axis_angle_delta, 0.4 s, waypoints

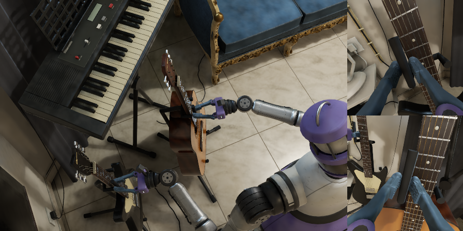R 557 234 707, 30 94 -14, 95 -31 -7, 15. L 391 651 697, 30 94 -14, 95 -31 -7, 15. Camera -197 594 2368, 42 -14 -90, -39 -92 -4

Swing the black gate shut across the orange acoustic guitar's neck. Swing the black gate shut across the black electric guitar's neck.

right position: 1.6 -0.9 -0.5; rotation: 0.43 0.88 -0.18 26.7; gripper: 0.9
left position: 1.7 -0.7 -0.6; rotation: 0.29 0.95 -0.15 26.9; gripper: 0.9
